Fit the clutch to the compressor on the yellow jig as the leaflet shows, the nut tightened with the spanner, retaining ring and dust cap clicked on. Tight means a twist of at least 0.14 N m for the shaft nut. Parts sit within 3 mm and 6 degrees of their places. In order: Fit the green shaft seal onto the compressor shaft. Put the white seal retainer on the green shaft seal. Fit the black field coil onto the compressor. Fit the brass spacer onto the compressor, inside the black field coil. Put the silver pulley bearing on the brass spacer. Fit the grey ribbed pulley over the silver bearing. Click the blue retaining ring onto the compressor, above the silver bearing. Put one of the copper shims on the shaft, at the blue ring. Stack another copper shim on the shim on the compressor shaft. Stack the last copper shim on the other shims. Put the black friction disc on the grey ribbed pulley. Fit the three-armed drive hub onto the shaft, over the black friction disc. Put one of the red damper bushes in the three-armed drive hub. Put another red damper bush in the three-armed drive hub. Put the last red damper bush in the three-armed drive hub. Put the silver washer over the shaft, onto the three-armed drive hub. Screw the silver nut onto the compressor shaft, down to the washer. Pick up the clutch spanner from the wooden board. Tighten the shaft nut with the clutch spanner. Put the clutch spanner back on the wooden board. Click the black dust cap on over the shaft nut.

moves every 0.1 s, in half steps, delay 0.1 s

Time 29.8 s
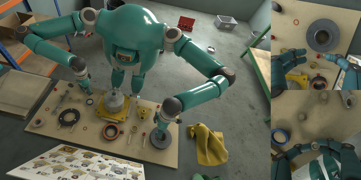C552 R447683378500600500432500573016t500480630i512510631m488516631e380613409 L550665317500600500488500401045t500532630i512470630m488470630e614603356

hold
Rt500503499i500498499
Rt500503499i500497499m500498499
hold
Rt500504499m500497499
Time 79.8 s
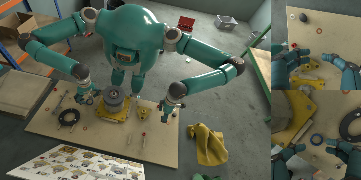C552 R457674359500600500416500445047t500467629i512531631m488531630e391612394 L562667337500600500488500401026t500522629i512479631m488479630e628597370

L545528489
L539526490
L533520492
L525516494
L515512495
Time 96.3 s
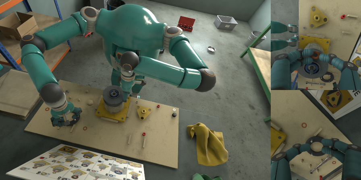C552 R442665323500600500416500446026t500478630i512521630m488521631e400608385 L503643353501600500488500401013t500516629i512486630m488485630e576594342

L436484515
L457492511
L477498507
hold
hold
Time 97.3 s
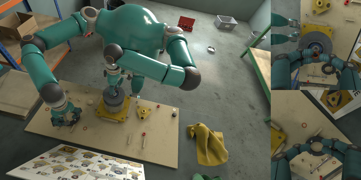C552 R442665323500600500416500446026t500478630i512521630m488521631e400608385 L492641355500600500488500401013t500516629i512486630m488485630e565593341

L500512500
L500512500
L500510500
L501510502
L500512500
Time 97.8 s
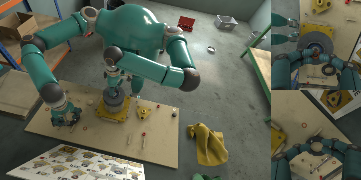C552 R442665323500600500416500446026t500478630i512521630m488521631e400608385 L492644355500600500488500401013t500516629i512486630m488485630e565595341

L500512500
L500512500
L500510500
L500510500500498500500
L500512500
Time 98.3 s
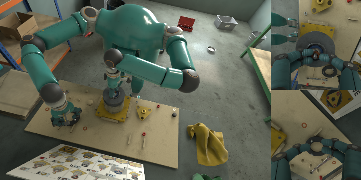C552 R442664323500600500416500446026t500478630i512521630m488521631e400608385 L492647355500600500488500401014t500516629i512486630m488485630e565596341

L500514500
L500512500t500496499i500503499m500504499
L500508500
hold
hold
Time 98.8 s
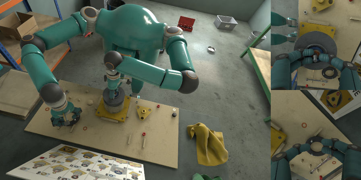C552 R442665323500600500416500446026t500478630i512521630m488521631e400608385 L492649356500600500488500401012t500516629i512487630m488486630e565598341

hold
R520510496 Lt500498499i500502499m500502499
R541522492 Lt500501500i500501500m500501500
R557536489 Lt500502500i500498500m500498500
R561542488 L502498499t500503500i500497500m500497500
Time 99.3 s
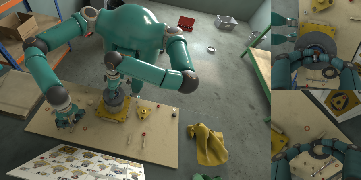C552 R449669321500600500416500446026t500478630i512521630m488521631e405611382 L492649356500600500489500401012t500516629i512487630m488486630e565598341

R547538490 L504480499t500503500i500496500m500496500
R529526493 L508462498t500501500i500498500m500499500
R514514498 L524464497500494500500t500508501i500491500m500491500
L546482492500490500500i500491500m500492500
L574500488500484500500
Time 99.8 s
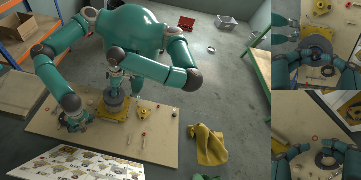C552 R457675320500600500416500446026t500478630i512521630m488521631e410614378 L497643355500600500492500400028t500524630i512479630m488478630e571594341

L593516484500480500500e598500514
L602528484500478500500
L602532484500478500500
L600536484500478500500
L598542485501480498500
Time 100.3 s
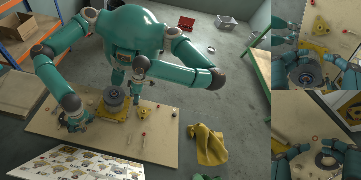C552 R457675319500600500416500446026t500478630i512521630m488521631e410614378 L524650350499600500512500401034t500526630i512475630m488475630e599596348

L596548485501480498500
L593550484500480500500
L584548487500482500500
L570542489499486498500
L550532491499490498500
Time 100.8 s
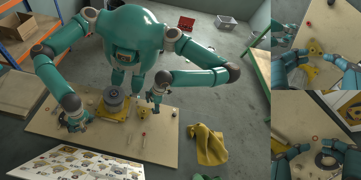C552 R457675320500600500416500446026t500478630i512521630m488521631e410614378 L547662346500600500529500404034t500526630i512475630m488475630e620598361

L530522495500492500500
L516512497
hold
hold
hold
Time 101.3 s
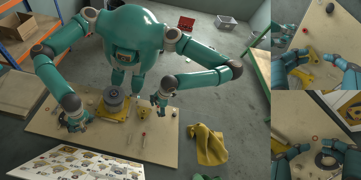C552 R457675320500600500416500446026t500478630i512521630m488521631e410614378 L551665345500600500532500405034t500526630i512475630m488475630e623599364

R502514501
R504530501
R504538501
R502534499
R500530500
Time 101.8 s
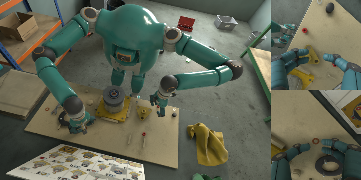C552 R458682320500600500416500446026t500478630i512521630m488521631e411618378 L551665345500600500532500405034t500526630i512475630m488475630e623599364

R500526500
R500514500
hold
hold
hold
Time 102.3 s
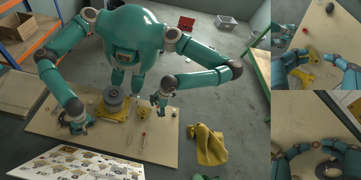C552 R458685320500600500416500446026t500478630i512521630m488521631e411619379 L551665345500600500532500405034t500526630i512475630m488475630e623599364

R500502500 L500502500
R500506500
hold
R501506502
hold
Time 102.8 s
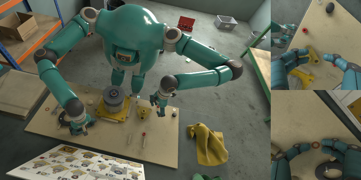C552 R457686320500600500416500446026t500478629i512521630m488521630e411620379 L551666345500600500532500405034t500526630i512475630m488475630e623599364

hold
hold
Rt500504500i500495500m500495500
hold
hold
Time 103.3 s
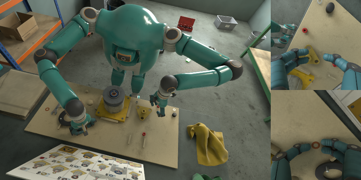C552 R458686320500600500416500446020t500481629i512518630m488518630e411620379 L551666345500600500532500405034t500526630i512475630m488475630e623599364

Rt500503500i500496500m500496500
Ri500496501m500496501
Rt500503501i500496501m500496501
Rt500503501i500496501m500496501
R500506500t500500499i500499500m500499500
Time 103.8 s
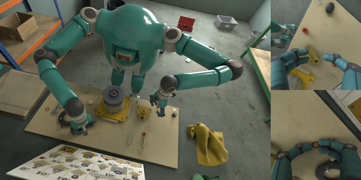C552 R458686320500600500416500446013t500483630i512514631m488514631e411620379 L551665345500600500532500405034t500526630i512475630m488475630e623599364

Rt500502498i500498498m500498498
R500506500t500505496i500496497m500496497
Rt500506497
Rt500507497i500495498m500495498
hold
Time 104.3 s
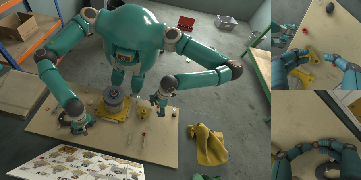C552 R458686320500600500416500446013t500483629i512513630m488514630e411620379 L551666345500600500532500405034t500526630i512475630m488475630e623599364

hold
R500494500
R501482502
R506464505
R512448511
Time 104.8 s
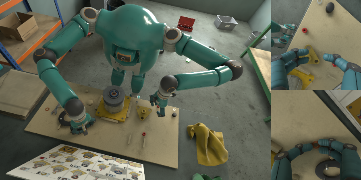C552 R458682320500600500416500446013t500484629i512514631m488514630e411618379 L551666345500600500532500405034t500526630i512475630m488475630e623599364

R524432524
R534424536
R542420544
R545418545
R545418545
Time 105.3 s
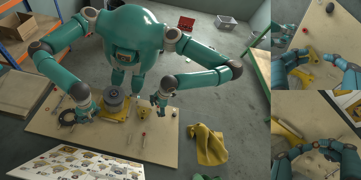C552 R467662329500600499416500446013t500484629i512514631m488514630e410608378 L551665345500600500532500405034t500526630i512475630m488475630e623599364

R545420545
R551428551
R557438558
R563450564
R564462566e532462488
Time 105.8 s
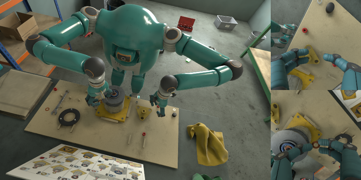C552 R482644344500600499416499446013t500484629i512514631m488514630e415599375 L551666345500600500532500405034t500526630i512475630m488475630e623599364

R557476558e531456491
R548488548502500499500e529470491
R533502534
R518506519
R507506508
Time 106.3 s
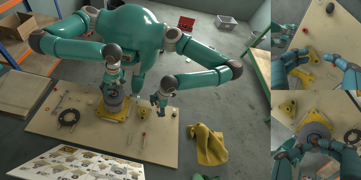C552 R493641355500600500416500446013t500484629i512514631m488514630e421593373 L551666345500600500532500405034t500526630i512475630m488475630e623598364

hold
hold
R499502498
R499504498
R500508500
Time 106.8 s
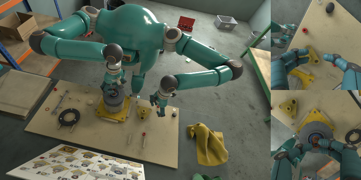C552 R493641355500600500416500446013t500484629i512514631m488514630e421594373 L551666345500600500532500405034t500526630i512475630m488475630e623598364

R500510500
R500512500
R500512500
R500510500
R500510500
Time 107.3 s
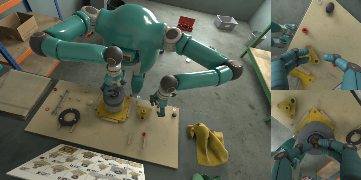C552 R493644355500600500416500446013t500484629i512514631m488514630e421595373 L551666345500600500532500405034t500526630i512475630m488475630e623598364

R500510500
R500512500
R500510500
R500510500
R500510500
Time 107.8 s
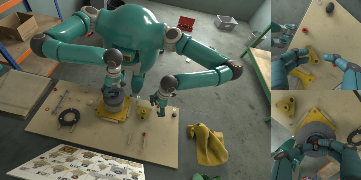C552 R493647355500600500416500446013t500484629i512514631m488514630e420597373 L551666345500600500532500405034t500526630i512475630m488475630e623598364

R500512500
R500510500
R500506500
hold
hold
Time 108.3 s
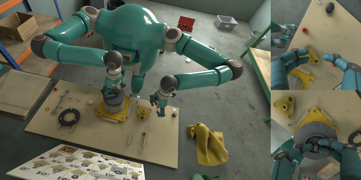C552 R493649355500600500416500446013t500484629i512514631m488514630e420598373 L551666345500600500532500405034t500526630i512475630m488475630e623598364

Rt500503498i500497499m500497499
Rt500499500i500499500m500499500
Rt500498500i500502500m500502500
Rt500497500i500503500m500503500
Rt500497500i500504500m500504500
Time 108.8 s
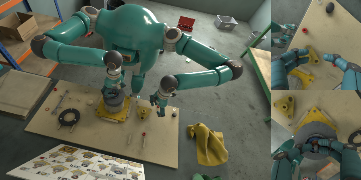C552 R493649355500600500416500446016t500482629i512515630m488515630e420598373 L551666345500600500532500405034t500526630i512475630m488475630e623598364

hold
Rt500498500i500503500
hold
hold
Ri500500501
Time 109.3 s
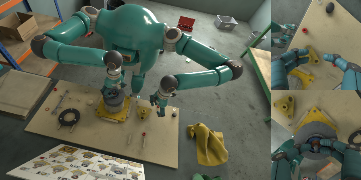C552 R493649355500600500416500446021t500479629i512518630m488517630e420598373 L551666345500600500532500405034t500526630i512475630m488475630e623598364

R500488500
R498466501m500501500
R489454497t500498500i500503500m500504500
R474458495500498500500
R448476495500496500500t500499500
